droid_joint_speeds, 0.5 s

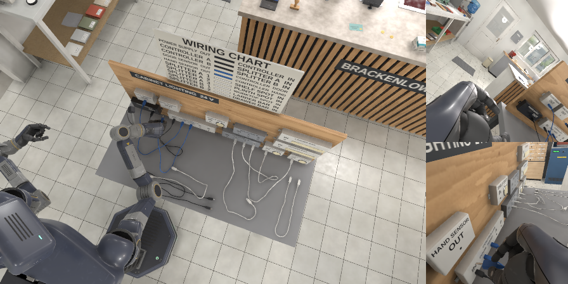R joints -14 50 -26 73 -32 -104 119, 637 -83 213, 64 7 -76, 11 -99 0, 0, tips 14 36 123, 16 57 125, 7 45 63, -11 43 56, -22 42 51. L joints 86 29 -24 71 96 -96 2, 401 446 180, 34 -93 -14, -94 -35 0, 19, tips 15 -23 124, 15 -71 125, 7 -43 74, -10 -40 66, -22 -39 59. Torso joints 669. Base. Camera 250 -483 1402, 30 10 -95, 33 -94 0

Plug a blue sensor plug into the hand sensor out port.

[-0.05, 0.21, 0.03, -0.42, 0.02, 0.06, 0.18, 1.00, 0.003, -0.001, 0.001, 0.000, 0.000, 0.000, 0.000, 0.000, 0.000, 0.000, 0.000, 0.000, 0.000, 0.000, 0.000, 0.00, 0.00, 0.00, 0.00, 0.00, 0.00, 0.00, 0.80, 0.000, 0.000, 0.000, 0.000, 0.000, 0.000, 0.000, 0.000, 0.000, 0.000, 0.000, 0.000, 0.000, 0.000, 0.000, 0.002, 0.000, 0.000, 0.000]
